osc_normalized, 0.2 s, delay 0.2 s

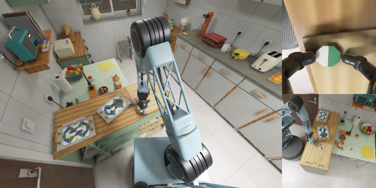R 506 166 22, 0 0 -100, 97 24 0, 52, tips 0 -39 161, 30 123 159, 0 37 164, -30 125 157. Base. Camera 15 201 907, 62 -3 -79, -4 -100 0

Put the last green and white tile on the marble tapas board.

[0.000, 0.000, 0.000, 0.000, 0.000, 0.000, 0.42, 0.000, 0.031, -0.024, 0.000, 0.000, 0.000, 0.000, -0.031, -0.025, 0.000, 0.000, 0.000, 0.000, 0.000, 0.000]
